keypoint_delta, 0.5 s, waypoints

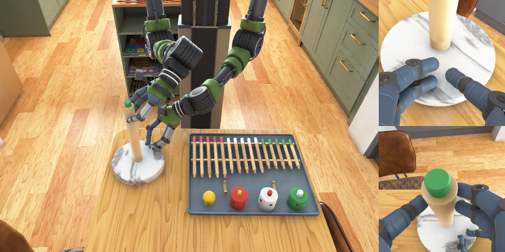R -169 573 650, -74 67 -7, -9 0 100, 29, tips 0 -24 145, 12 22 147, -12 22 147. L -132 762 703, -56 56 -61, -73 1 68, 8, tips 0 13 145, 12 -12 147, -12 -12 146. Base. Camera 1762, 0 69 72, 100 0 0

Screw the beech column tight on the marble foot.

R464501562605502392525501368t500497500i500505500m500505500 L501513500494505509509505496t500501501i500499500m500481505 B500500500
